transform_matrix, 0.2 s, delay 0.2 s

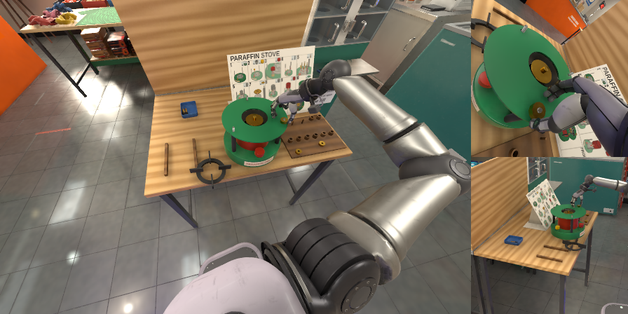R 468 -353 175, 0 0 -100, 84 55 0, 44, tips 13 8 105, 20 65 105, 5 65 106, -8 34 55. Base. Head -22 55. Camera 117 -31 562, 53 -21 -82, -38 -93 0
matrix: -0.547 0.837 -0.001 0.468 0.837 0.547 0.002 -0.353 0.002 0.000 -1.000 0.175; gripper: 0.044; thumb: 0.013 0.008 0.105; index: 0.020 0.065 0.105; middle: 0.005 0.065 0.106; ring: -0.008 0.034 0.055
base: 0.000 0.000 0.000
head: -0.386 0.961

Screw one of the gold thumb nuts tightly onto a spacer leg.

matrix: -0.546 0.838 -0.001 0.462 0.838 0.546 0.001 -0.341 0.002 0.000 -1.000 0.176; gripper: 0.027; thumb: 0.015 0.016 0.104; ring: -0.008 0.034 0.054
head: -0.384 0.961
